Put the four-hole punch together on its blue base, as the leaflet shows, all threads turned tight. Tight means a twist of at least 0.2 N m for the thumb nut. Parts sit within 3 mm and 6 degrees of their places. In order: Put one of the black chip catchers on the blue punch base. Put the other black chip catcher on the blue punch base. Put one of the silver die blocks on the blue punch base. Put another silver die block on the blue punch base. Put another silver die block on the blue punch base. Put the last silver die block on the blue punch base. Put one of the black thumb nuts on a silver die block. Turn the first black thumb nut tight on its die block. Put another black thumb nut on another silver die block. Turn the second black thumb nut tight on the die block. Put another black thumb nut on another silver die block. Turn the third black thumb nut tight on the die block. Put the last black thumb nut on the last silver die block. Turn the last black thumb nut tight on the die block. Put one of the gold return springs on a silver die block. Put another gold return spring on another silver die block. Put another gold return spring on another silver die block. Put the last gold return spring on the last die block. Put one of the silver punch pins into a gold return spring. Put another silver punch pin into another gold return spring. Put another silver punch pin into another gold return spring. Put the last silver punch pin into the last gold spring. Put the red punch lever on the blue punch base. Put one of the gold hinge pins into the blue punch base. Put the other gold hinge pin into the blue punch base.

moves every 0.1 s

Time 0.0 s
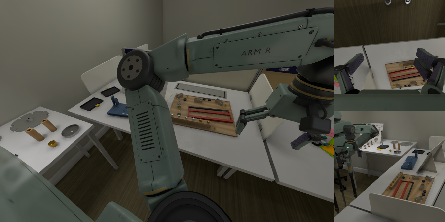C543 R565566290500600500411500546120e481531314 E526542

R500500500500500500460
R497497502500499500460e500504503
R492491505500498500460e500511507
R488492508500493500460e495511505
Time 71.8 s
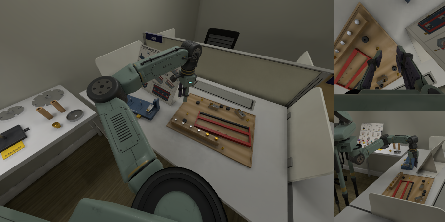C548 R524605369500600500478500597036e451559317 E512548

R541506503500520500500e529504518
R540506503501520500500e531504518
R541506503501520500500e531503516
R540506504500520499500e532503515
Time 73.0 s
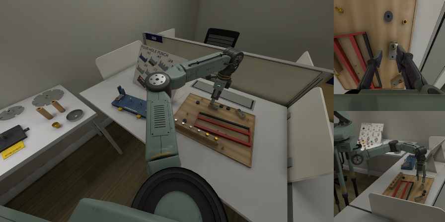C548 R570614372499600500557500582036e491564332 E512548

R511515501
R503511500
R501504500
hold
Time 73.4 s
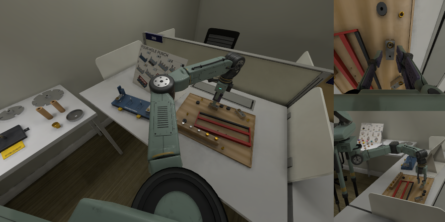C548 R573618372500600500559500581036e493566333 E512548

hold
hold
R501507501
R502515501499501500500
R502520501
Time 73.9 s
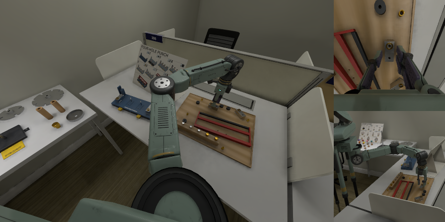C548 R574622373500600500560500580036e493568333 E512548

R501519500
R500514500e498505500
R500509500e499502500
R500504500e497500499
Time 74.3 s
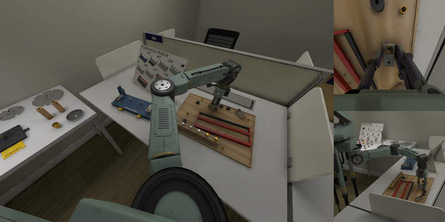C548 R574627373500600500560500580036e493571333 E512548

hold
R500500500
R500500500500500500481
hold
hold
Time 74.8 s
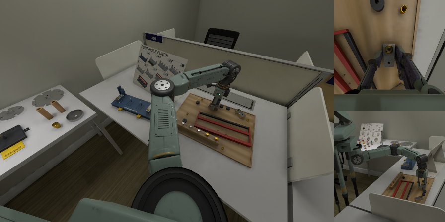C548 R574627373500600500560500580030e493571333 E512548

hold
hold
hold
hold
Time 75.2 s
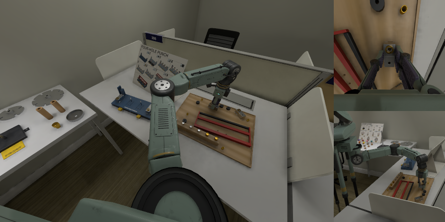C548 R574627373500600500560500580025e493571333 E512548

hold
R499486500
R496471500
R487456501
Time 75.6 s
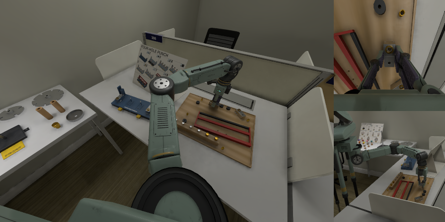C548 R573620373500600500560500580025e492569333 E512548

R476453501500499500500e483476495
R467460502500496500500e474478493
R465471501500492500500e473484493
R464481501499486500500e473490493
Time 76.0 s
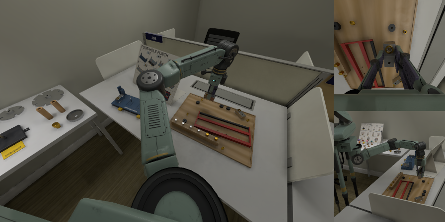C548 R560606373500600500554500584025e483561331 E512548

R464485501499482500500e473492492
R462487502500480500500e470493490
R459489502500480500500e469494489
R455491503500480500500e467496487
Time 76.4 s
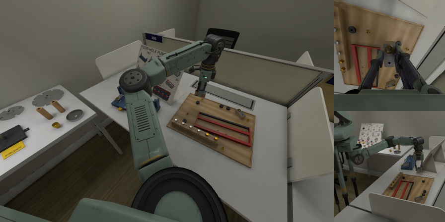C548 R544601374501600500528500596025e471558327 E512548

R452493503499480500500e467495485
R450495502499480501500
R447495502499480501500
R444496502500480500500e464500479
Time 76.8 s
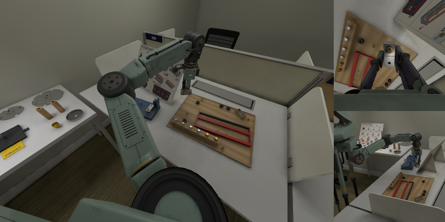C548 R523599376500600500499500600025e456557320 E512548

R445496503500480500500e467498478
R444496503500479500500e470497478
R445496503500480500500e473497478
R444497503500480501500e475498478
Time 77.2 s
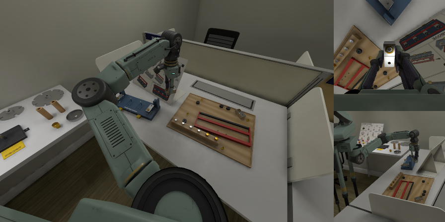C548 R500598377501600500471500596025e443557311 E512548

R444496502500480501500e478498479
R443496502499479500500e479498478
R443496502500479500500e481498479
R446497503500480500500e485499483
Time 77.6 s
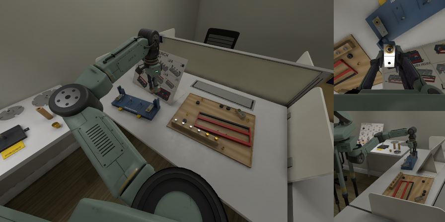C548 R477597378501600500444500583025e434556302 E512548

R448498503500480501500e487499484
R452499502500480500500e489499486
R455501502500480501500e491499488
R460503502500481500500e493501491
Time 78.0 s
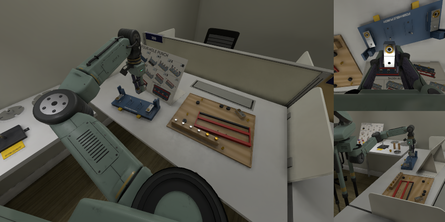C548 R457597380501600500423501564025e429556296 E512548

R462505502500481500500e494502493
R464508501500483500500e494503493
R464511501500486501500
R466520501500492501500
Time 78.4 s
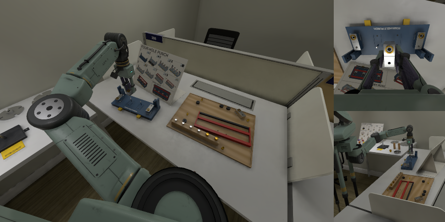C548 R442601380501600500411501545025e427557294 E512548

R470528502
R480528501
R493520500
R499510500
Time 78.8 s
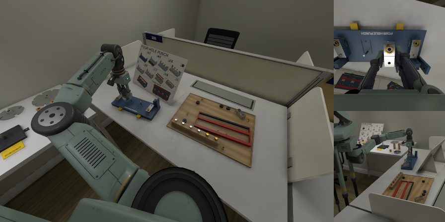C548 R435611381500600500410501544025e425564292 E512548

hold
R500499500e500498499
Re500497499
hold
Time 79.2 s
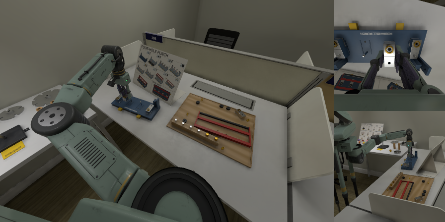C548 R435612381500600500410500544025e425564292 E512548

hold
hold
R501502500
R501506499
R501508499
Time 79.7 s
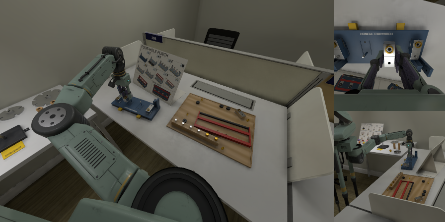C548 R435614381500600500410500544025e424564292 E512548

R500506500501499500500
R501506501
R501509501
R499506500
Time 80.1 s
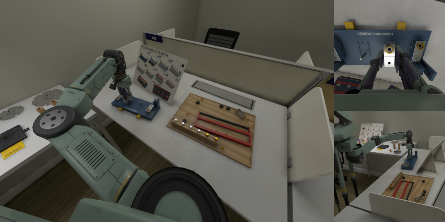C548 R436617381500600500410500544025e424566292 E512548

R497502498
R498503499
hold
hold
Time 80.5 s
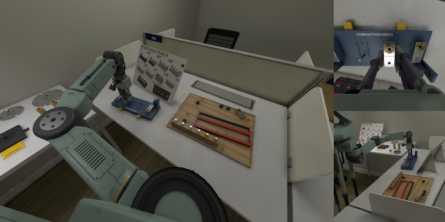C548 R435618381500600501410500544025e423567291 E512548

hold
R501505500
R501510500e500501501
R501512500
R500508500
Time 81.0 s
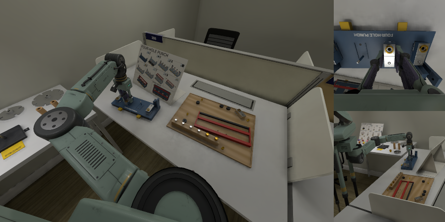C548 R435621381500600500410500544025e423568291 E512548

R500506500
R500504500
R500502500
hold
hold
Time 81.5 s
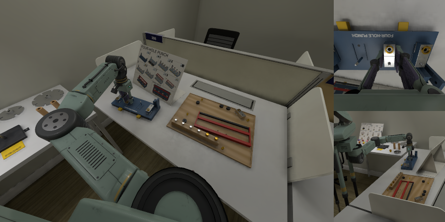C548 R435623381500600500410500544025e423569291 E512548

R500501500500500500510
R500501500500500500507
R500501500
hold
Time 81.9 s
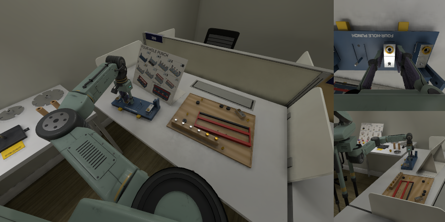C548 R435623381500600500410500544033e423569292 E512548

hold
hold
R500486500
R502472500
R511459499
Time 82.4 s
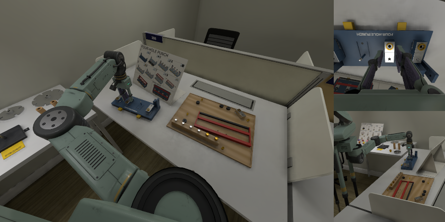C548 R436616381500600500410500544033e424567292 E512548

R520458497500501500503e505477501
R527466496500506500500e505480502
R530480495500511500500e504488503
R532491496499516500500e504495504
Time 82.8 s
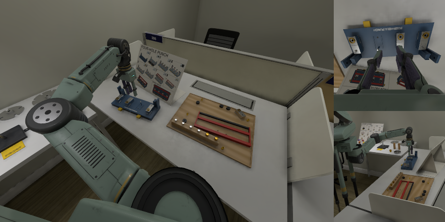C548 R447604379500600501415500553036e425560292 E512548

R534494496499519500500
R537497495500520500500
R541499494500520500500
R543501494500519500500e507499510
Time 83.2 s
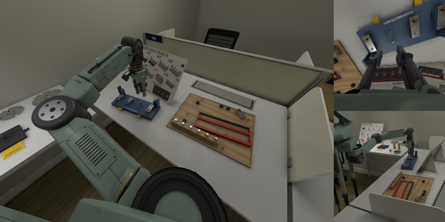C548 R463603377500600501433499574036e427560295 E512548

R547502494499519499500e509499512
R549503494499520499500e510500513
R548503494500519500500e512502516
R549504493500519500500e513501516
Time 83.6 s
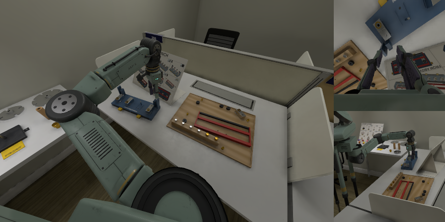C548 R483604374499600500456499590036e431559300 E512548

R549504493500520499500
R549503493500520499500
R549503494500519500500e518502519
R549503494500519500500e521500520
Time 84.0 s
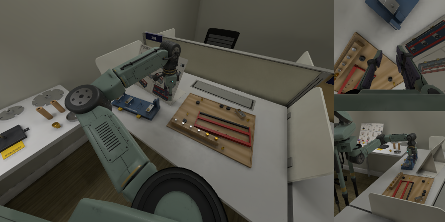C548 R503605371500600500483500599036e438560308 E512548

R548503493500520500500e522501520
R548503493500520499500e523503520
R549503494500519499500e525502520
R548503494500519500500e528501520
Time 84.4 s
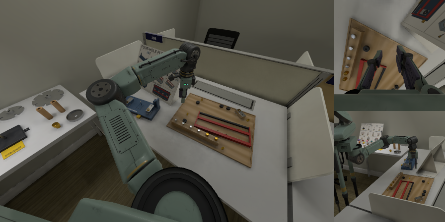C548 R523607368500600500511500599036e448561316 E512548

R548503493500519500500e531500520
R548503493500520500500e532501519
R549503493500520499500e533502518
R549504493500520499500e535502517
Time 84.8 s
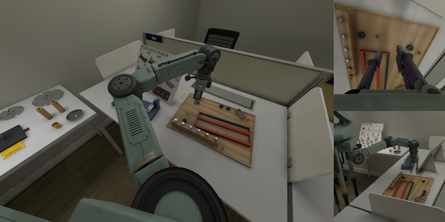C548 R543608365500600500539500592036e461561324 E512548

R550504493500520500500e538502516
R549503494500519500500e538502514
R549503493500519500500e539501512
R548503493501519499500
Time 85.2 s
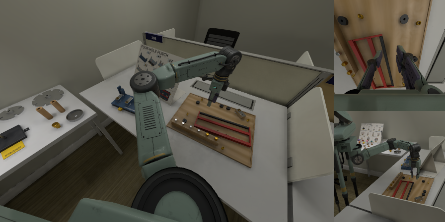C548 R563609362499600500563501578036e478561330 E512548

R550503493501520499500
R549503494500520499500
R549504493500520500500e546502505
R549504493501520500500e545499502
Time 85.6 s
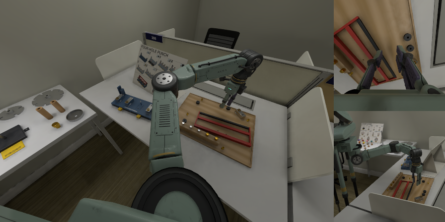C548 R583611359499600500582501557036e496563332 E512548

R550503493501520499500e547499500
R549503494500520499500e544502497
R545504494500519500500e544503495
R539506495501517500500e538504494
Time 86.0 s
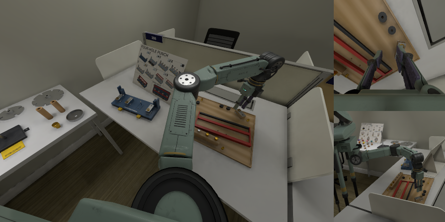C548 R603612356499600499595501532036e515564331 E512548

R533509496501514499500e529504494
R520513498501508499500e517507497
R511515499e508508499
R504511500
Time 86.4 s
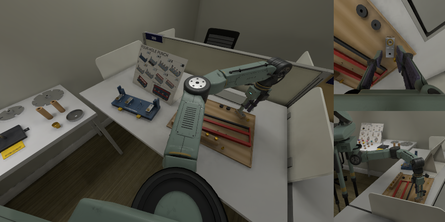C548 R610618355500600500597500522036e524566329 E512548

hold
hold
hold
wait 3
R500507499500501500500
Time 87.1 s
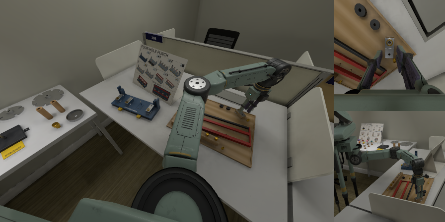C548 R611618355500600500597500523036e524567329 E512548

R501515498
R501520498
R500519499
R499514500
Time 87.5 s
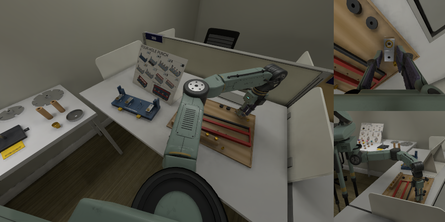C548 R611625354500600500598500522036e524570330 E512548

R500510500
R500505500
R500502500
hold
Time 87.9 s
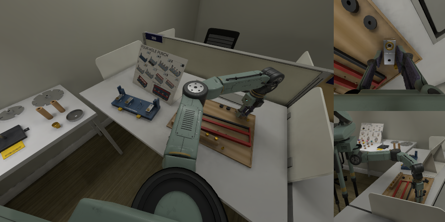C548 R611627354500600500598500522036e524572330 E512548

R500500500500500500481
hold
hold
hold
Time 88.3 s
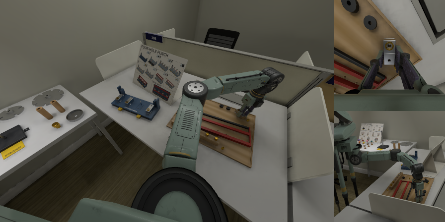C548 R611627354500600500598500522026e524572330 E512548

hold
hold
hold
hold
R498486500e500491500
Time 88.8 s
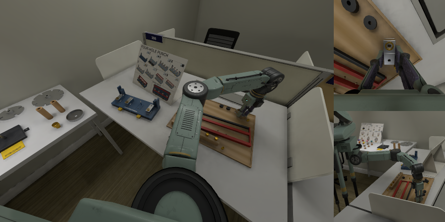C548 R611627354500600500598500522025e524572330 E512548

R495473501e497484500
R486465502500497500500e487481501
R476470502500493500500e477485503
R470479504500488500500e470490504
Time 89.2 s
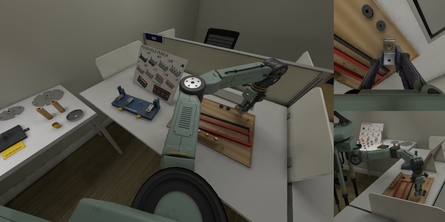C548 R605617355500600501597500526025e519566331 E512548

R468485504499483500500e470492504
R465490504499480500500e466494503
R463493504499480500500e464495502
R458493505500480500500
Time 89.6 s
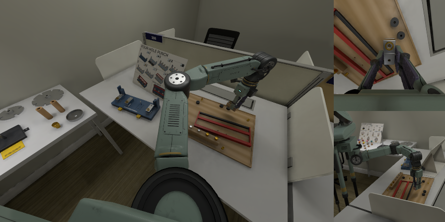C548 R591612357501600500587499550025e505563332 E512548

R456494505500480501500
R456495505499480501500
R456495505499480500500e460496495
R456494505500480500500e460494493
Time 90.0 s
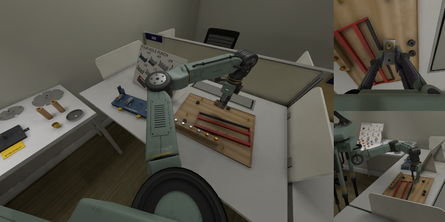C548 R573610359501600500569500572025e488562331 E512548

R456494505500480501500e461495491
R456495505499480501500e463497490
R456495505499480500500e465496489
R456494505500481500500e464497487
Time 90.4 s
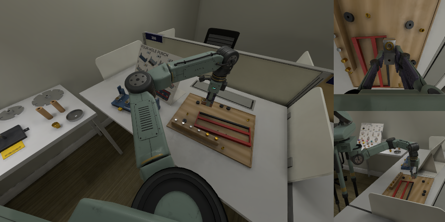C548 R555608361500600500546500589025e472561328 E512548

R456494505500480501500e466497486
R456495505500480501500e468497485
R456495505500480501500e469498484
R456494505500480500500e469497482
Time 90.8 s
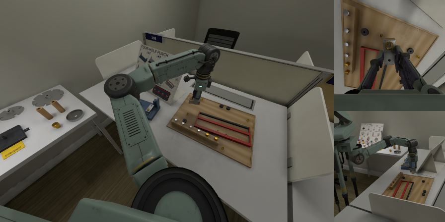C548 R537606364500600501518499598025e458560322 E512548

R457495504499480500500e472496482
R455495505499480500500e473496481
R455494505500480500500e475496481
R456494505500480501500e476496480
